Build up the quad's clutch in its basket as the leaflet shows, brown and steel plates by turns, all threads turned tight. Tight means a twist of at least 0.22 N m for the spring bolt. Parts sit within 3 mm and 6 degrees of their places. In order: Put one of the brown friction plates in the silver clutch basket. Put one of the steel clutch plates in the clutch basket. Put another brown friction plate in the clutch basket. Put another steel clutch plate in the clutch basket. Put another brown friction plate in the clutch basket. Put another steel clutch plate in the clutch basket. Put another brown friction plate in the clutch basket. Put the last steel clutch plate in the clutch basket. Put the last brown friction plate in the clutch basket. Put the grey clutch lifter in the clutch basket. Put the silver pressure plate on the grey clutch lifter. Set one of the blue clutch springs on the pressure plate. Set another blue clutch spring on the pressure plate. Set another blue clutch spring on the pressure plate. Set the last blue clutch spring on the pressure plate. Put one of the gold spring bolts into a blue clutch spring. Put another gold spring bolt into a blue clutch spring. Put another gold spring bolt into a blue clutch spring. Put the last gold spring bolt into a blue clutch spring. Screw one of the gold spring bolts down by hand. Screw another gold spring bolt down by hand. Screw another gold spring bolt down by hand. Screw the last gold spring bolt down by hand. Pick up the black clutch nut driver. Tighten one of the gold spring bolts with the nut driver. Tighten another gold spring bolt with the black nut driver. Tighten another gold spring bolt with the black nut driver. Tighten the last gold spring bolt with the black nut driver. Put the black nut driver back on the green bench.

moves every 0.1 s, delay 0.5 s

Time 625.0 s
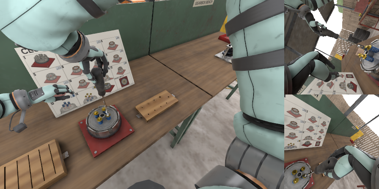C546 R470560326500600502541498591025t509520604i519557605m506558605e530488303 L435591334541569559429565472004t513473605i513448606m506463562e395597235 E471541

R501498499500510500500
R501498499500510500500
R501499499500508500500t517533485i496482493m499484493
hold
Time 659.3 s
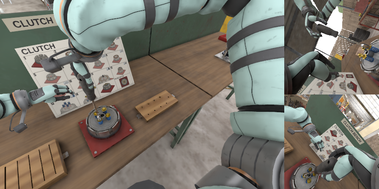C546 R463561320500600500432500573044t513511604i520568605m505568605e551505322 L435591334541569559429565472004t513473605i513448606m506463562e395598235 E471541

Rt500499500i500495500m500499500
Rt499500500i500499500m500499500
Rt501513498i499495499m500494498
Rt502527492i499490496m500488495
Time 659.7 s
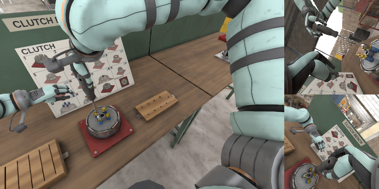C546 R463561320500600500430500572032t513516604i520561605m505561605e551506323 L435591334541569559429565472004t513473605i513448606m506463562e395598235 E471541

Rt503530490i498487496m500486494
Rt503529490i498486496m499485494
R501496499i498486496m499484494
R501493499t503529489i498485495
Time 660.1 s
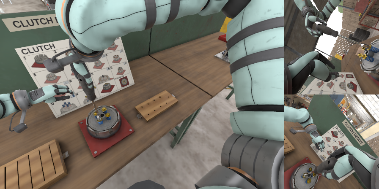C546 R463561320500600500430500572030t512516605i520558606m505559606e551506323 L435591334541569559429565472004t513473605i513448606m506463562e395598235 E471541

R501491499500499500500t503530489
R501490500500497500500t503531488i498485495
R501491502500492500500m500483493
R502493503500485500500t503532487i498484495
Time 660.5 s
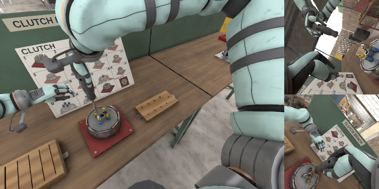C546 R463561320500600500430500572026t513519604i520557605m505558605e551506323 L435591334541569559429565472004t513473605i513448606m506463562e395598235 E471541

R502496505500479500500
R502497507500474500500
R502498508500471500500
R502498508500471500500
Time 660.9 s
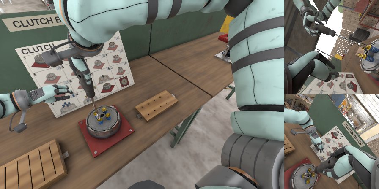C546 R463557321500600500428500569025t513519604i520557605m505558605e552505323 L435591334541569559429565472004t513473605i513448606m506463562e395598235 E471541

R502498507500471500500
R502499507500470500500
R502499507500470500500
R502498507500471500500
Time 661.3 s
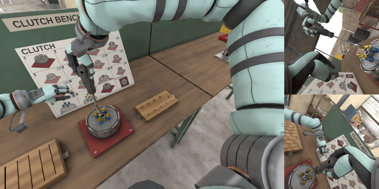C546 R463556323501600500408500540025t513520604i520557605m505558605e557512326 L435591334541569559429565472004t513473605i513448606m506463562e395598235 E471541

R501498507501471500500e488515506
R501498508501471500500e482512505
R501498507500471500500e481512504
R502499507500470500500
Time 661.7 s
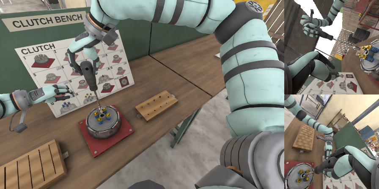C546 R464556327501600500400501496025t513520604i520557605m505558605e559522331 L435591334541569559429565472004t513473605i513448606m506463562e395598235 E471541

R501499505500477500500
R500500501500490500500
R501501499
hold
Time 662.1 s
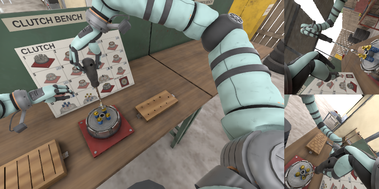C546 R464556331500600500412500453025t513520604i520557605m505558605e554529333 L435591334541569559429565472004t513473605i513448606m506463562e395597235 E471541

hold
R501499499
hold
hold
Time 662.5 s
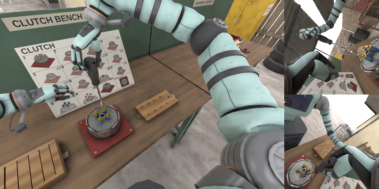C546 R465556333500600500427500431025t513520604i520557605m505558605e548532334 L435591334541569559429565472004t513473605i513448606m506463562e395597235 E471541

hold
R501498498
hold
hold
